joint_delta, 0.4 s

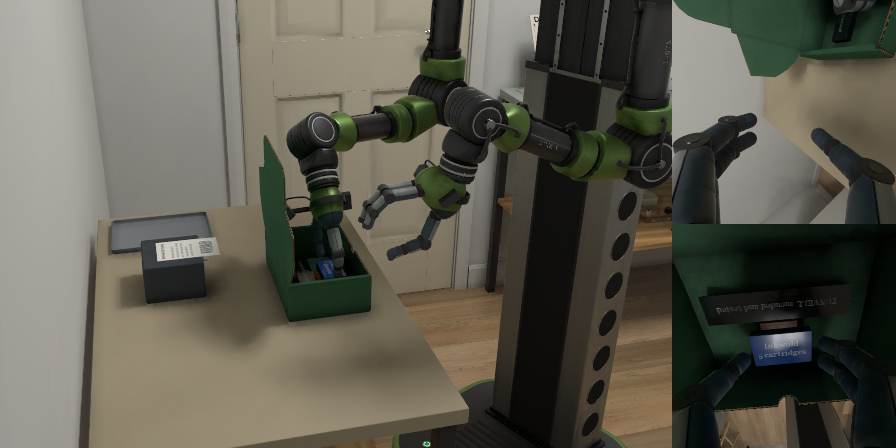R joints -3 -5 100 37 -82 117, 440 -135 53, -9 2 -100, -40 -92 2, 73, tips 0 -45 145, 12 45 146, -12 45 147. L joints -17 -10 124 2 -99 -7, 501 74 202, 75 -33 -57, -52 24 -82, 59, tips 0 39 145, 12 -37 146, -12 -37 146. Torso joints 718. Base. Camera 1262 920 754, -56 -71 -42, -79 62 0

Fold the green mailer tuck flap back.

R609411722592440348509t500495500i500504500m500504500 L500500500500500500501t500500500i500499500m500499500 B500500500
